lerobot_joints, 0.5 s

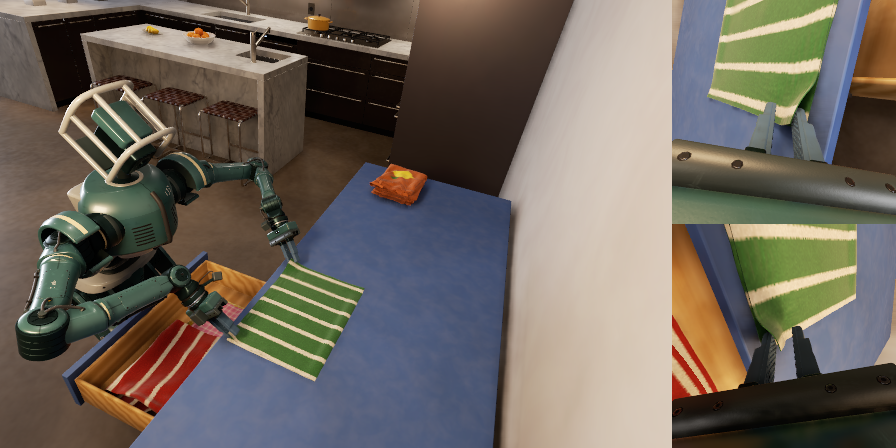R joints 100 50 -108 132 -139 70 2, 477 -153 868, 71 8 -70, 70 0 71, 20. L joints 53 68 -58 125 -122 47 -41, 492 195 867, 65 -43 -63, -70 0 -72, 20. Torso joints 271. Base. Camera 930 -752 1761, -25 78 -57, 93 37 10
{"right_j1.pos": 99.7, "right_j2.pos": 50.5, "right_j3.pos": -108.0, "right_j4.pos": 131.6, "right_j5.pos": -139.5, "right_j6.pos": 70.3, "right_j7.pos": 2.3, "right_grip.pos": 18, "left_j1.pos": 53.3, "left_j2.pos": 68.3, "left_j3.pos": -58.4, "left_j4.pos": 125.3, "left_j5.pos": -122.4, "left_j6.pos": 47.4, "left_j7.pos": -41.0, "left_grip.pos": 18, "t1.pos": 271.4, "forward.pos": 0.0, "left.pos": 0.0, "turn_left.pos": 0.0}

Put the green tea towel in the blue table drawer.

{"right_j1.pos": 99.7, "right_j2.pos": 51.1, "right_j3.pos": -107.7, "right_j4.pos": 134.3, "right_j5.pos": -139.7, "right_j6.pos": 72.1, "right_j7.pos": 3.4, "right_grip.pos": 18, "left_j1.pos": 52.5, "left_j2.pos": 70.2, "left_j3.pos": -57.9, "left_j4.pos": 128.1, "left_j5.pos": -123.0, "left_j6.pos": 47.3, "left_j7.pos": -39.3, "left_grip.pos": 18, "t1.pos": 271.4, "forward.pos": 0.0, "left.pos": 0.0, "turn_left.pos": 0.0}
